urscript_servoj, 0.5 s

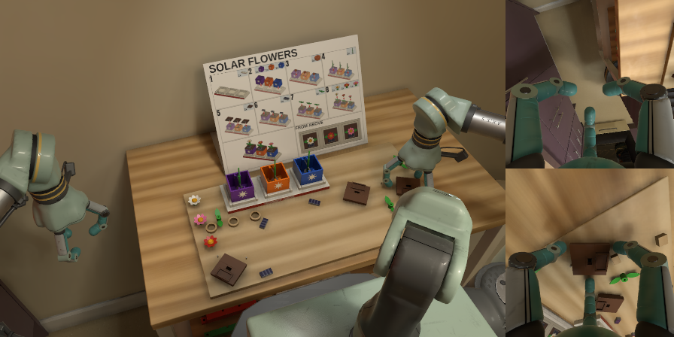R joints 95 66 -97 106 -122 105 65, 452 -383 31, -1 0 -100, -53 85 1, 79, tips 0 -47 147, 41 24 147, -41 24 146. L joints 115 65 -103 103 -118 119 -75, 447 386 146, 0 0 -100, 30 -95 0, 42, tips 0 29 133, 25 -14 133, -25 -14 133. Torso joints 328. Base. Camera -115 177 847, 66 -18 -73, -29 -96 -3
servoj([1.6500, 1.1502, -1.6863, 1.8459, -2.1297, 1.8410, 1.1268]) # right
rq_move(114) # right
set_thumb([0.000, -0.047, 0.147]) # right
set_index([0.041, 0.024, 0.147]) # right
set_middle([-0.041, 0.024, 0.146]) # right
servoj([2.0086, 1.1292, -1.7969, 1.8053, -2.0582, 2.0829, -1.3009]) # left
rq_move(180) # left
set_thumb([0.000, 0.029, 0.133]) # left
set_index([0.025, -0.014, 0.133]) # left
set_middle([-0.025, -0.014, 0.133]) # left
set_torso([0.328])
set_base([0.000, 0.000, 0.0000])

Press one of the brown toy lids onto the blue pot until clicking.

servoj([1.6304, 1.1490, -1.6851, 1.8437, -2.1319, 1.8196, 1.1373]) # right
rq_move(131) # right
set_thumb([0.000, -0.042, 0.145]) # right
set_index([0.036, 0.021, 0.145]) # right
set_middle([-0.037, 0.021, 0.144]) # right
servoj([2.0078, 1.1273, -1.7972, 1.8031, -2.0580, 2.0825, -1.3013]) # left
set_index([0.026, -0.015, 0.133]) # left
set_middle([-0.026, -0.015, 0.133]) # left
set_base([0.000, 0.000, -0.0002])
